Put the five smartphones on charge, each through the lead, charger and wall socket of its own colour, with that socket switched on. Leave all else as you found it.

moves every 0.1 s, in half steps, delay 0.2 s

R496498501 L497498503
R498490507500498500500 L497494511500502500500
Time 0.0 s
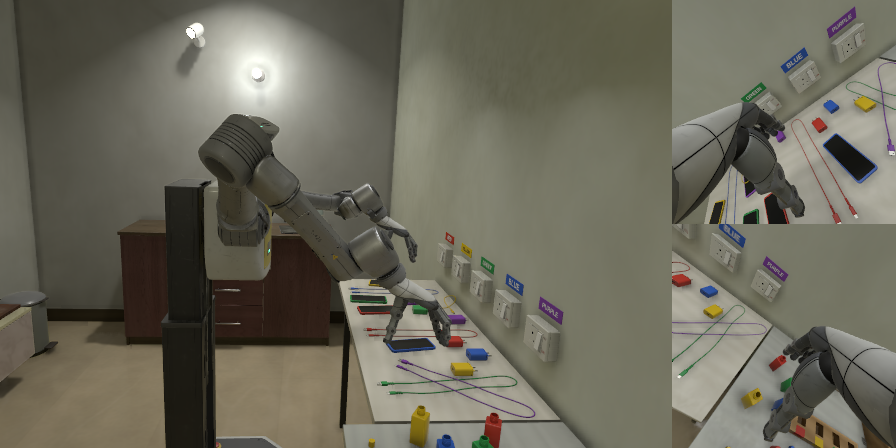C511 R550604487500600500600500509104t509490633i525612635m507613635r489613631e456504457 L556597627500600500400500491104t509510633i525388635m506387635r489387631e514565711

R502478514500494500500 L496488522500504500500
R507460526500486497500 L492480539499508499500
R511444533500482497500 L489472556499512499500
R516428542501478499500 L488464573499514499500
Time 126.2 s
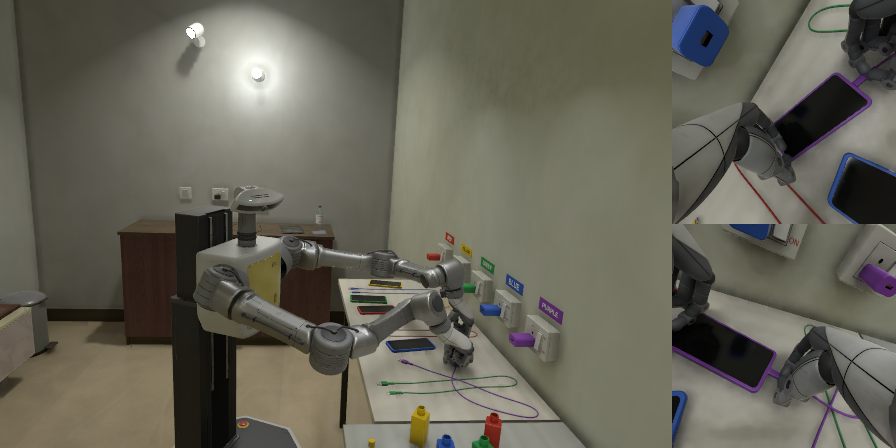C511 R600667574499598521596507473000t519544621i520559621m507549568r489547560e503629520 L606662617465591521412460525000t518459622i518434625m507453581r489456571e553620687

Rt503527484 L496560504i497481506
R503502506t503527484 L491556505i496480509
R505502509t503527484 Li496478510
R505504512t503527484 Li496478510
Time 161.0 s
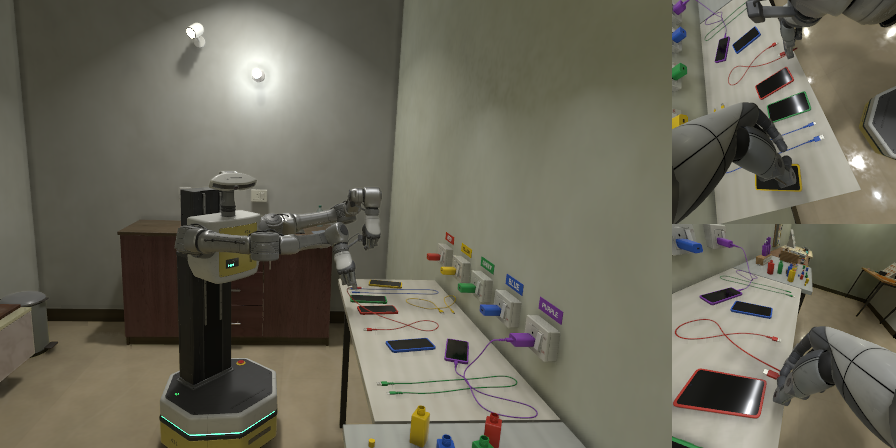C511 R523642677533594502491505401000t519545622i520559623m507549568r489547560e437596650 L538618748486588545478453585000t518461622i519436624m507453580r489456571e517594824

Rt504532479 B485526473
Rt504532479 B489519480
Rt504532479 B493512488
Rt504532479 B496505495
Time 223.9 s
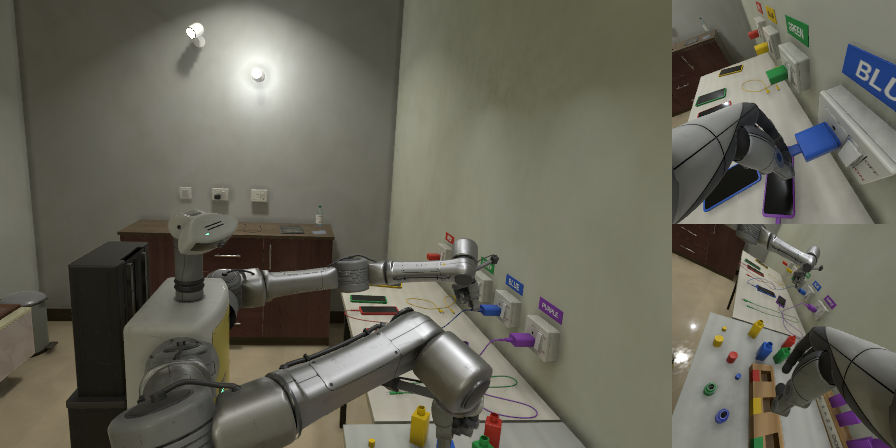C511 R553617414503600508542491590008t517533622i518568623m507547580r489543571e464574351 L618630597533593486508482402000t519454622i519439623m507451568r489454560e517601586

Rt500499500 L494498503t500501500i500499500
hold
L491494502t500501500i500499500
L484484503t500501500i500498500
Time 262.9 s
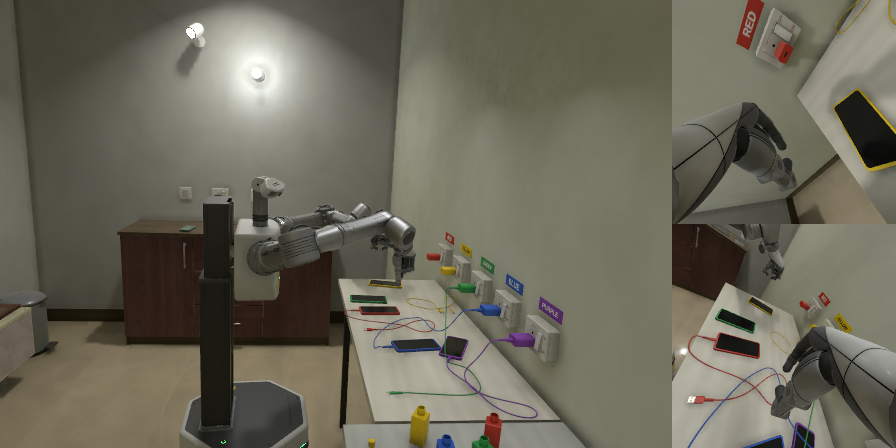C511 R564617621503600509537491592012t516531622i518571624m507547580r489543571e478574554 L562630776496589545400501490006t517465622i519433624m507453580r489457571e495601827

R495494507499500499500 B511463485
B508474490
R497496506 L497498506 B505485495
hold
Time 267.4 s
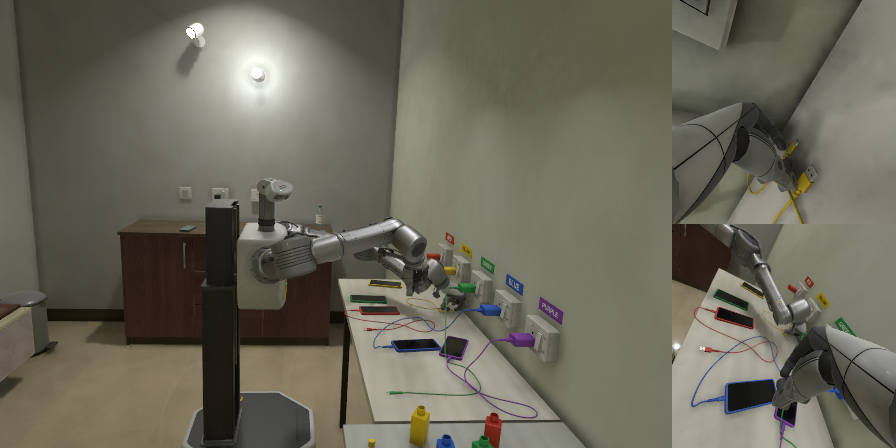C511 R567617594504600508542491590000t518540622i519560624m507547580r489543571e476574534 L626666689500589545400502497006t517465622i518434623m507453580r489457571e537613729

Lt501495500i501504500
Lt501495500i501505500
Lt501495500
Lt501496500
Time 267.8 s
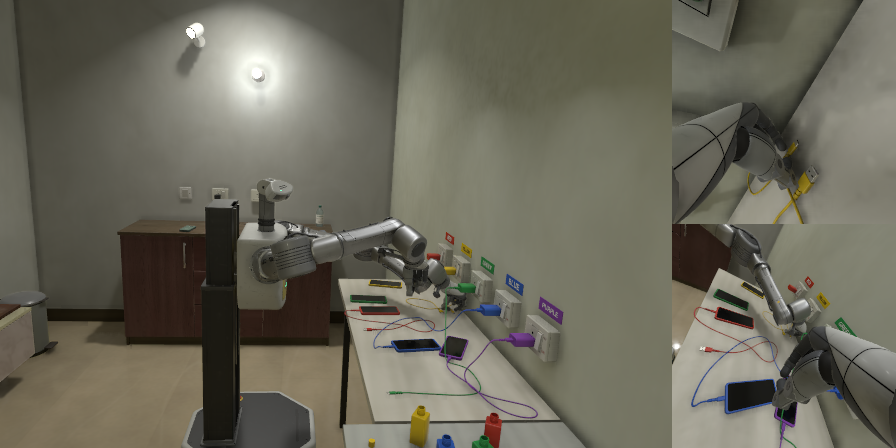C511 R567617594504600508542491590000t518540622i519560624m507547580r489543571e476574534 L626666689500589545400502497001t518462622i519435623m507453580r489457571e537613729

Lt501496500i501505500
Lt501496500
Lt501496500
Lt501496500
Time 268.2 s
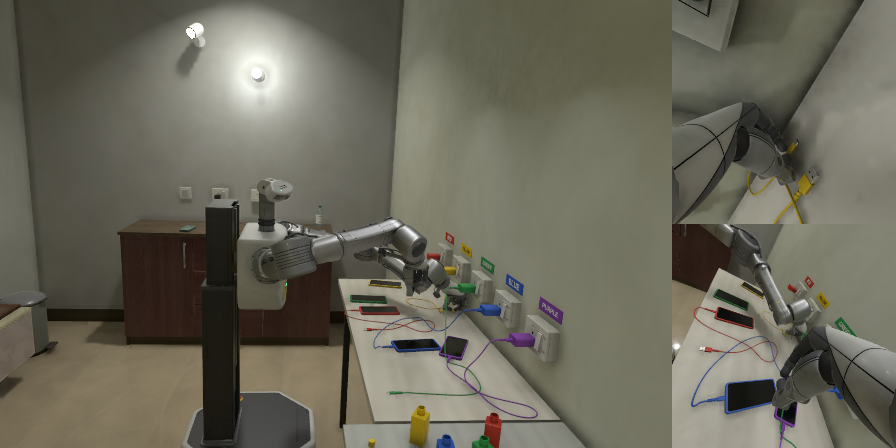C511 R567617594504600508542491590000t518540622i519560624m507547580r489543571e476574534 L626666689501589545400502497000t518458622i519437624m507453580r489457571e537613729

Li500505500
hold
Lt500496498i501505498
Lm500500499r500500499
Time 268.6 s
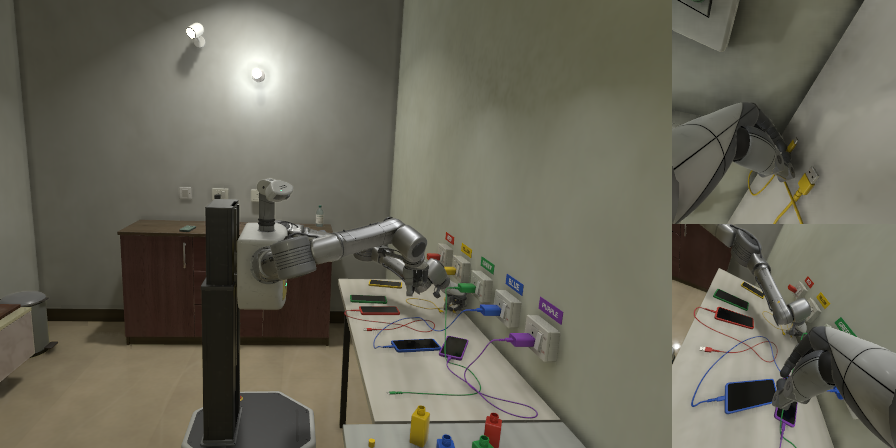C511 R567617594504600508542491590000t518540622i519560624m507547580r489543571e476574534 L626666689501589545400502497000t519455622i519437624m507453580r489457571e537613729

L493516501t500495498m500500498r500500498
Lt500496499m500500498
hold
hold
L496514501
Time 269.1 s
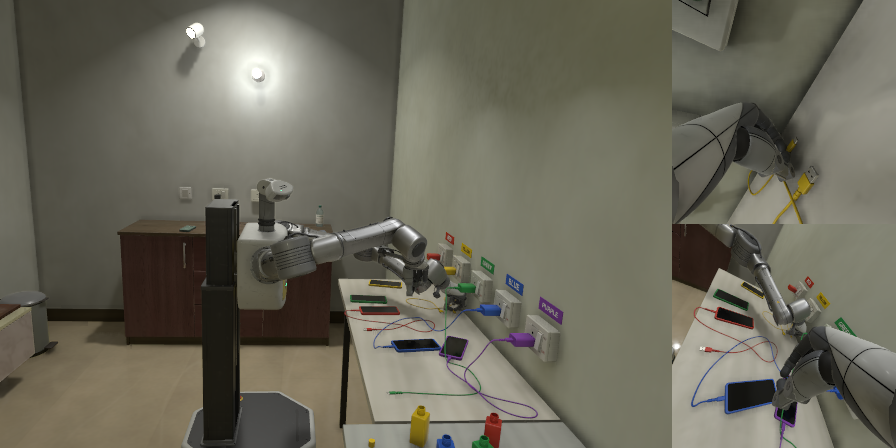C511 R566617594504600508542491590000t518540622i519560624m507547580r489543571e476574534 L626666689500589545400502497000t519455621i519438623m507453578r489457569e537614729

L496512501
L494510500
L494508500
L494506500
L496502501
L496500501
L490496501t500496499m500500499r500500499
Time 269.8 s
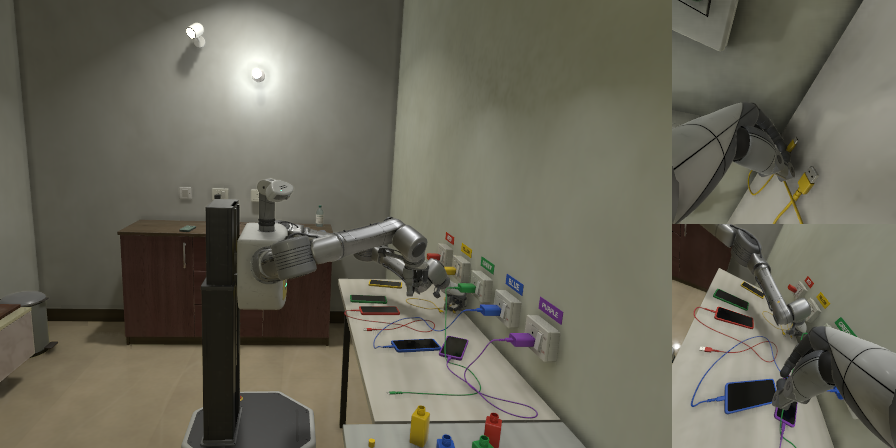C511 R567617594504600508542491590000t518540622i519560624m507547580r489543571e476574534 L626666689500589545400502497000t519454622i519438623m507453578r489457569e537613729

L483490502t500496499
L480482502i501505498
L482476500t500495498i501505498m500500499r500499499
L484472501t501495498i501505498m500499498r500499498
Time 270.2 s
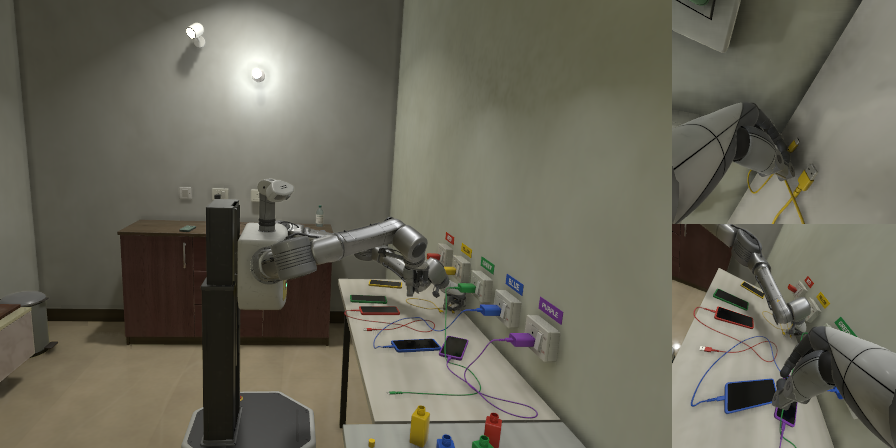C511 R567617594504600508543491590000t518540622i519560624m507547580r489543571e476574534 L624665689500589545400501497000t519453622i519439623m507453577r489457569e537612732

L490472501t501494498i501506498
L496478501t501494497i501507497m500500498
L500488503t501493497i501508497m500500499r500500499
Lt501492496i501508496
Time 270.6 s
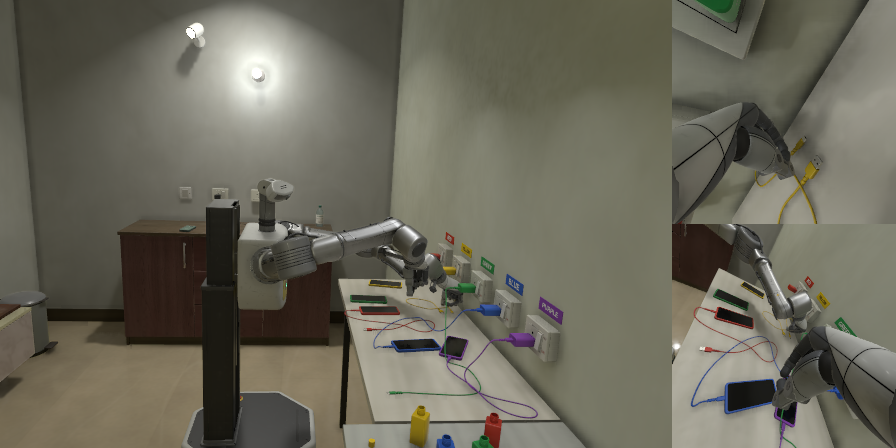C511 R567617594504600508542491590000t518540622i519560624m507547580r489543571e476574534 L622660689500589545400501497000t519452622i520440623m507453575r489456567e537610733

Lt501491497i502509496
Lt500493497i501507496m500500497r500499498
Lt500499500i500501500r500499497
Lt500500499i499500500m500499497
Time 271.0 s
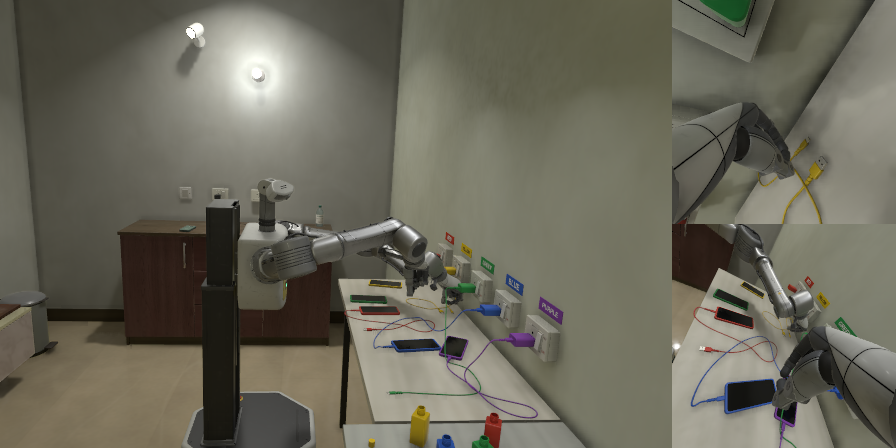C511 R567617594504600508542491590000t518540622i519560624m507547580r489543571e476574534 L622659689500589545400501497000t519452622i520441623m507453573r489455565e537609733

L496496501m500499500r500500499
Lt500499499i500501499m500500501r500500501
Lm500501502
L497498503r500501502
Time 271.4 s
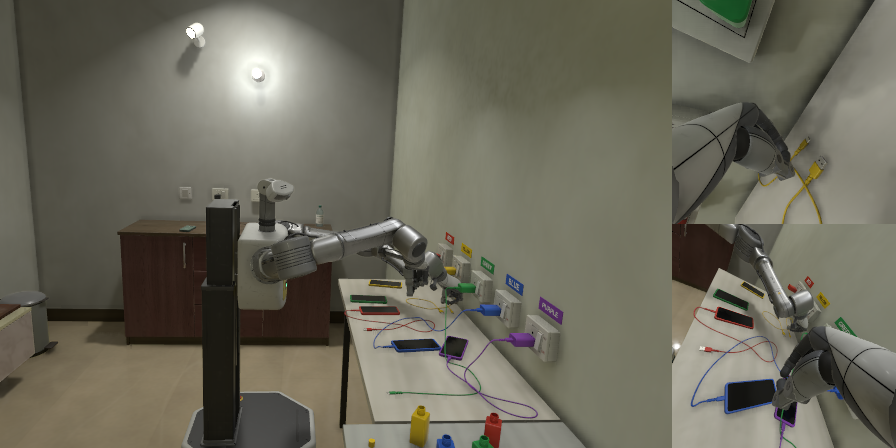C511 R567617594504600508542491590000t518540622i519560624m507547580r489543571e476574534 L622659689500589545400501497000t519453621i519440623m507453572r489455564e537609733

Lm500500501
hold
Lt500498500
Li500502500
hold
L497498503
Lt500498499i500503499
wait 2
L497486503t500499500i500502499m500500501
L497476503t499504500i500498499m500500502r500500503
L497480503t498510500i499494500m500500506r500501505
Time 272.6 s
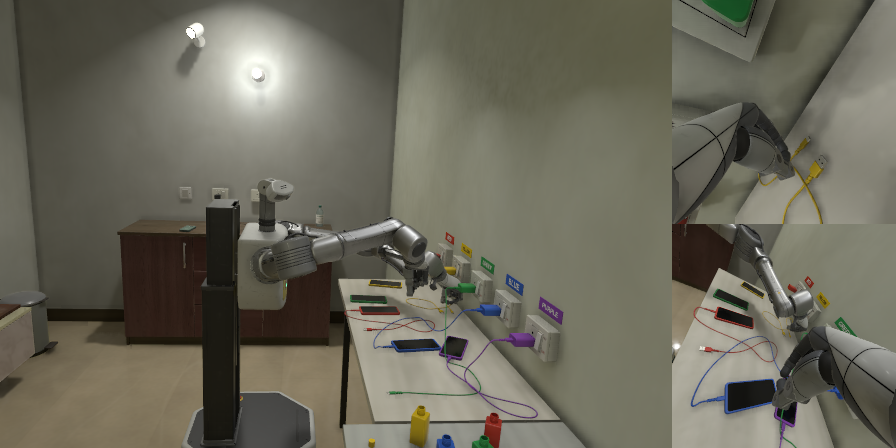C511 R567617594504600508542491590000t518540622i519560624m507547580r489543571e476574534 L622658689500589545400501497000t519453622i519440624m507453573r489456565e537609734

Lt498511500i499494500r500501505
Lm500501504
Li500498500m499500502
L497500500
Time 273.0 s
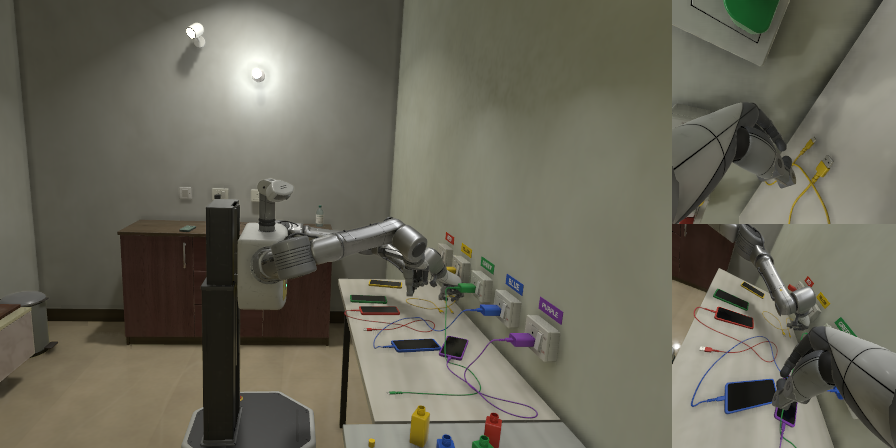C511 R567617594504600508543491590000t518540622i519560624m507547580r489543571e476574534 L622656689500589545400501497004t517464622i518434623m507453579r489457571e537608734

L500512500500502500500
L503526500500506500500
L506536500500506500500
L508538500500504500500
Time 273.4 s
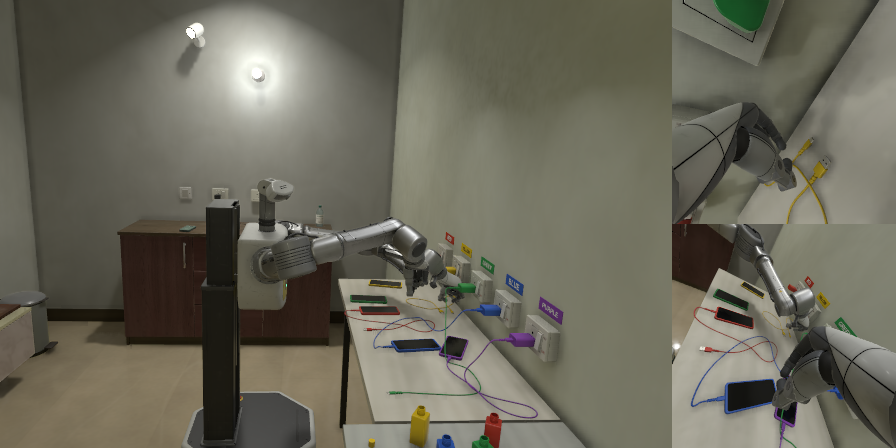C511 R567617594504600508542491590000t518540622i519560624m507547580r489543571e476574534 L622659689500589545400501499006t517465622i519433623m506453580r489457571e537609733

L508532500
L506522503
L503516503
L500512503
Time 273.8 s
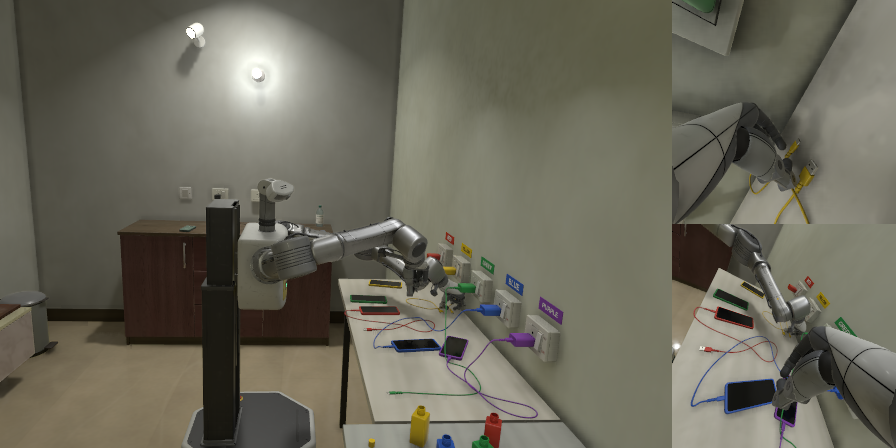C511 R567617594504600508542491590000t518540622i519560624m507547580r489543571e476574534 L624666688501589546400500501006t517465622i519433623m506453580r489457571e537614731

L497512503
hold
Lt500498500i500501500
Lt501493498i501506498m500500497r500499498
Lt501486496i502512495r500500497
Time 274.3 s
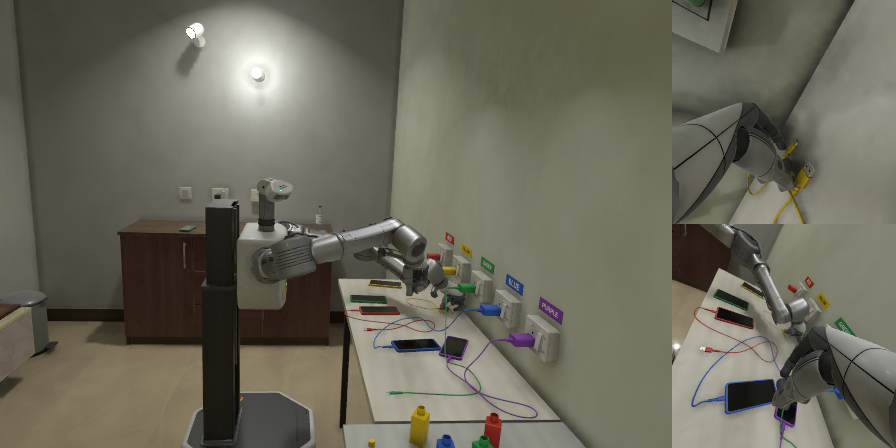C511 R566617594504600508542491590000t518540622i519560624m507547580r489543571e476574534 L625666689502589545400501501006t517465622i519434622m506453580r489457571e537614731

Lt502477491i504521489m500500496r500500497
L497508500t503472486i505525484m500500497r500500497
Lt503472487m500500497r500500497
L496510501t503471486i505525484m500500497r500500497
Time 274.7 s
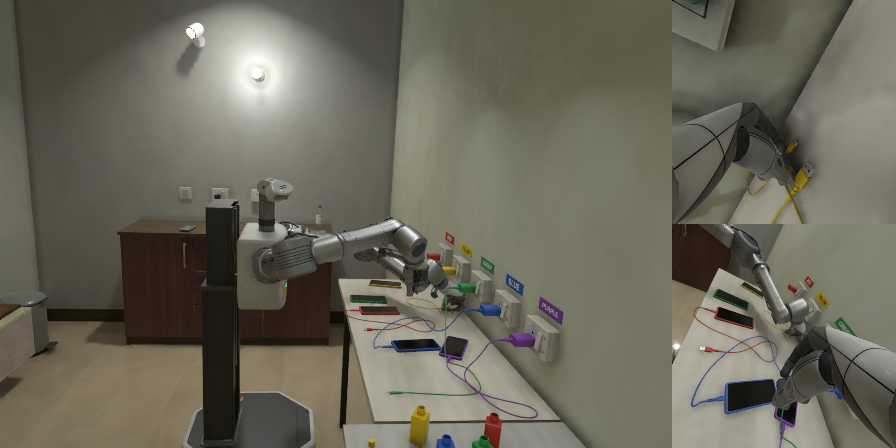C511 R567617594504600508542491590000t518540622i519560624m507547580r489543571e476574534 L625667689501589545400501501000t518458619i520441620m506453575r489456567e537615731

Lt503471485i505526482m500500497r500499497
Lt504470484i506527481m500500497r500499497
Lt504470483m500500497r500499497
L497510503t504470483m500499497
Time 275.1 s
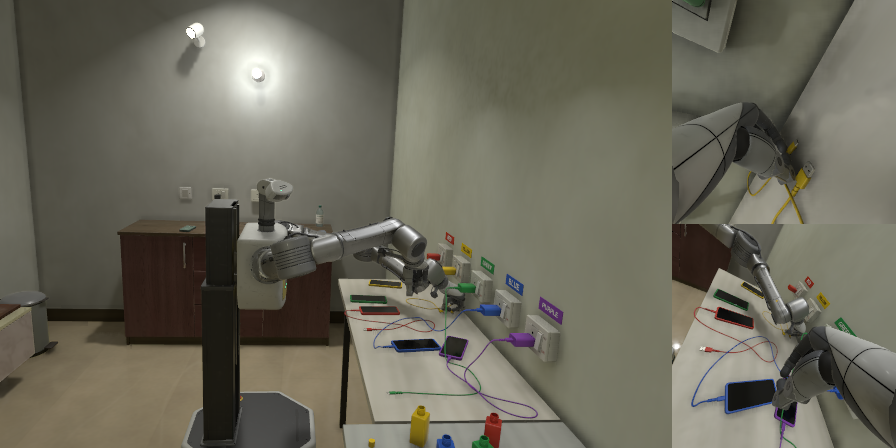C511 R566617594504600508542491590000t518540622i519560624m507547580r489543571e476574534 L625667689502589545400501501000t518458621i520441621m507453572r489455563e537615731

L497508503t503470483r500499498
L497506503t503470483m500499498
L497504503t503470483r500499499
L497502503t503470483
L497500503t503470483
L497496503t503470483i506527480
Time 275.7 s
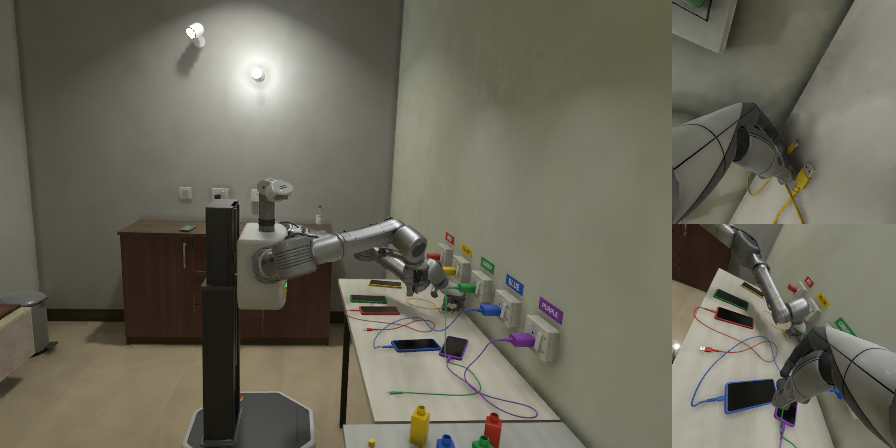C511 R567617594504600508543491590000t518540622i519560624m507547580r489543571e476574534 L625666688501589545400501501000t518458621i520441622m507452568r489454560e537614731

L491490502t504470482
L486484502t503472483i506525481
L486478502t503476487i505521485m500499499r500499499e503486503
L490474501t502481490i504517489m500499498r500499498e501482499
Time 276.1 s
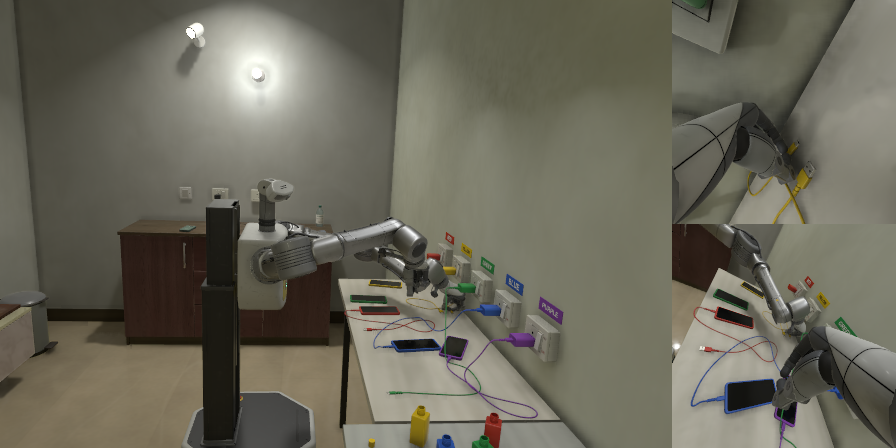C511 R567617594504600508542491590000t518540622i519560624m507547580r489543571e476574534 L624666688501589545400501501000t518458622i520441622m507452568r489454560e537614733

L494472500t501487495i502512495
L496474501500500500500t501483493i503515492m501500500r499500500
L497482503t499502502i499498503m500502514r500504513
Lt500499502i499500503
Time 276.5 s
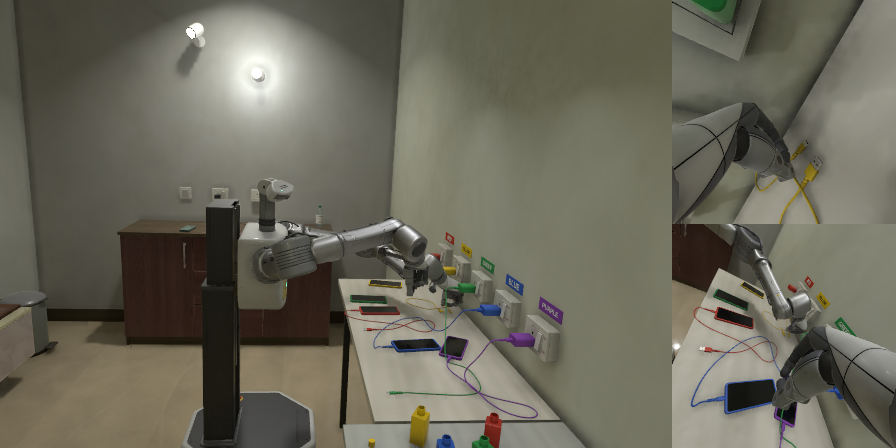C511 R567617594504600508542491590000t518540622i519560624m507547580r489543571e476574534 L623660688501589545400501501000t519455620i521444621m507451566r489453558e537610734

Lt501489496i502509496m500501509r500502508
Lt503475486i505523484m500499499r500499498
Lt504473485i505525482m500500496r500500497
Lt504481490i503519488r500500497
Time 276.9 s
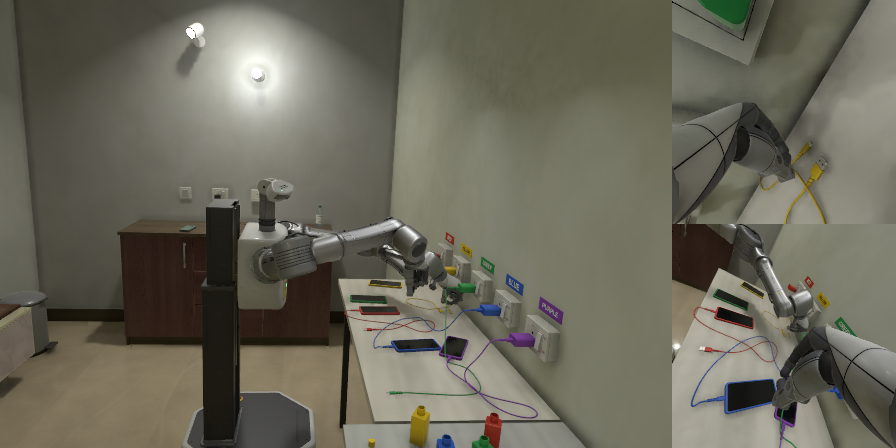C511 R567617594504600508542491590000t518540622i519560624m507547580r489543571e476574534 L623659688501589546400501501000t519454622i521444623m507453579r489457570e537609734

Lt503487494i503513492m500500497r500500497
Lt502493497i502507496m500500497
Lt500499499i501500499m500500497r500499497
Lt500501500i501499500m500500497r500499497
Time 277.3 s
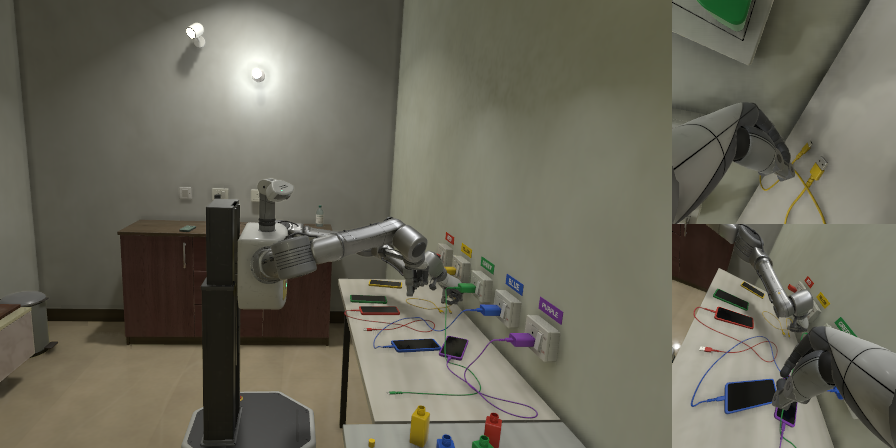C511 R567617594504600508542491590000t518540622i519560624m507547580r489543571e476574534 L623659688501589546400501501000t519454621i520444623m507453574r489456565e537609734

Lm500499497
Lm500499499r500499500
Lt500498499i500502499m500500502r500500502
Lt503487494i502512492
